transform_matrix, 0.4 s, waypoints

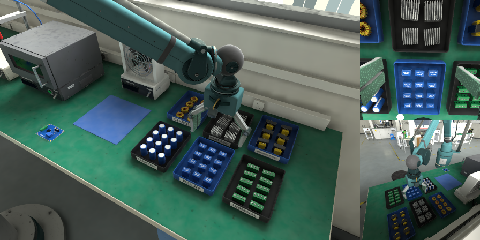R 1057 -187 72, -1 0 -100, 71 -71 0, 164. Camera 761 -763 721, 19 72 -67, 97 -26 0
matrix: 0.708 0.707 -0.006 1.057 0.707 -0.708 -0.001 -0.187 -0.005 -0.003 -1.000 0.072; gripper: 0.164

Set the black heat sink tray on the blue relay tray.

matrix: 0.706 0.708 0.006 1.153 0.708 -0.706 0.000 -0.092 0.004 0.004 -1.000 0.056
